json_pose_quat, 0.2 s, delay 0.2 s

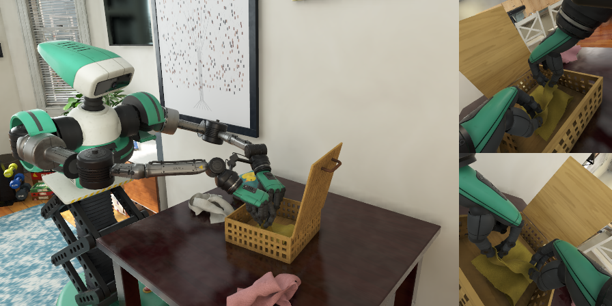R 695 169 809, 17 7 -98, 88 44 18, 0, tips 18 42 122, 23 58 125, 6 57 124, -10 43 56, -22 42 51. L 651 250 793, 10 -27 -96, -95 27 -17, 0, tips 16 -40 124, 24 -54 126, 6 -53 124, -10 -43 56, -22 -42 51. Camera 1264 -603 1352, -63 71 -32, 75 66 -3
{"right": {"position": [0.695, 0.169, 0.809], "rotation": [0.051, 0.524, 0.847, 0.076], "gripper": 0.000, "thumb": [0.018, 0.042, 0.122], "index": [0.023, 0.058, 0.125], "middle": [0.006, 0.057, 0.124], "ring": [-0.010, 0.043, 0.056], "little": [-0.022, 0.042, 0.051]}, "left": {"position": [0.651, 0.250, 0.793], "rotation": [0.039, 0.590, -0.795, 0.138], "gripper": 0.000, "thumb": [0.016, -0.040, 0.124], "index": [0.024, -0.054, 0.126], "middle": [0.006, -0.053, 0.124], "ring": [-0.010, -0.043, 0.056], "little": [-0.022, -0.042, 0.051]}}

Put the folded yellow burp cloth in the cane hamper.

{"right": {"position": [0.695, 0.169, 0.806], "rotation": [0.047, 0.523, 0.849, 0.068], "thumb": [0.017, 0.051, 0.119], "index": [0.022, 0.053, 0.122], "middle": [0.006, 0.052, 0.122], "ring": [-0.010, 0.042, 0.056], "little": [-0.021, 0.041, 0.051]}, "left": {"position": [0.651, 0.251, 0.789], "rotation": [0.048, 0.583, -0.801, 0.130], "thumb": [0.017, -0.054, 0.118], "index": [0.022, -0.044, 0.122], "middle": [0.006, -0.048, 0.121], "ring": [-0.010, -0.043, 0.055], "little": [-0.021, -0.041, 0.051]}}
